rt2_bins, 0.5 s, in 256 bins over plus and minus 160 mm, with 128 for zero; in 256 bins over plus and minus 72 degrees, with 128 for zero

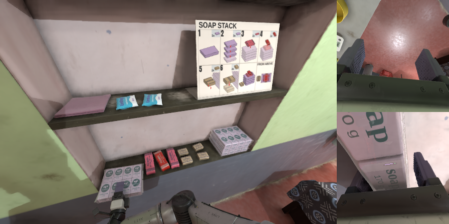R 617 -67 19, 84 -54 0, 0 0 100, 70. L 486 388 409, 0 0 -100, 0 -100 0, 94. Head -42 33. Camera 226 -60 716, 62 -57 -54, -67 -74 0

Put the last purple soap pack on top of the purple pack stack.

0 129 128 129 128 128 128 174 128 128 128 128 128 128 0 128 128
